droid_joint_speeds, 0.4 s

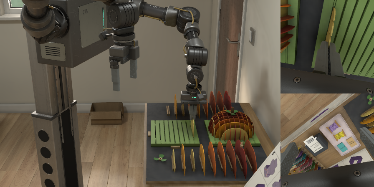R joints 139 45 -131 117 -73 28 154, 454 -355 448, 0 0 -100, 0 100 0, 110. L joints 81 15 -114 81 -63 -5 90, 530 149 105, 0 0 -100, -92 -39 0, 1. Torso joints 886. Base. Camera 984 -1385 888, -39 84 -39, 91 42 -2

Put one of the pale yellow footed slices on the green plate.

[0.00, 0.00, 0.00, 0.00, 0.00, 0.00, 0.00, 0.00, -0.07, -0.03, -0.02, -0.11, 0.06, -0.02, -0.07, 1.00, 0.000, 0.000, 0.000, 0.000]
